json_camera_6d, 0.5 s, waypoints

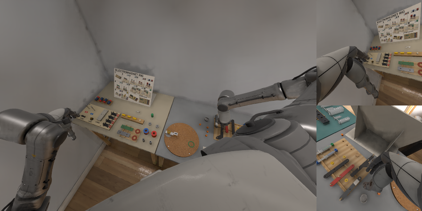R 479 106 791, 27 24 93, 1 97 -25, 35, tips 14 25 134, 25 76 136, 7 76 136, -11 44 72. L -396 96 505, 0 62 79, 41 72 -56, 104, tips 9 10 133, 25 -112 135, 6 -113 135, -11 -113 131. Base. Head -24 52. Camera 850, 0 -61 -79
{"right": {"position": [0.479, 0.106, 0.791], "rotation": [0.964, -0.080, -0.253, 0.014, 0.967, -0.253], "gripper": 0.035, "thumb": [0.014, 0.025, 0.134], "index": [0.025, 0.076, 0.136], "middle": [0.007, 0.076, 0.136], "ring": [-0.011, 0.044, 0.072]}, "left": {"position": [-0.396, 0.096, 0.505], "rotation": [0.913, -0.322, 0.251, 0.408, 0.720, -0.562], "gripper": 0.104, "thumb": [0.009, 0.010, 0.133], "index": [0.025, -0.112, 0.135], "middle": [0.006, -0.113, 0.135], "ring": [-0.011, -0.113, 0.131]}, "base": [0.000, 0.000, 0.000], "head": [-0.420, 0.908]}

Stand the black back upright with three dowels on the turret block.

{"right": {"position": [0.512, 0.135, 0.803], "rotation": [0.814, -0.580, 0.039, 0.563, 0.770, -0.301], "gripper": 0.035, "thumb": [0.014, 0.026, 0.134], "index": [0.025, 0.077, 0.136], "middle": [0.007, 0.076, 0.135], "ring": [-0.011, 0.044, 0.072]}, "left": {"position": [-0.396, 0.096, 0.505], "rotation": [0.913, -0.322, 0.250, 0.408, 0.720, -0.562], "gripper": 0.104, "thumb": [0.009, 0.010, 0.133], "index": [0.025, -0.112, 0.135], "middle": [0.006, -0.113, 0.135], "ring": [-0.011, -0.113, 0.131]}, "base": [0.000, 0.000, 0.000], "head": [-0.421, 0.908]}
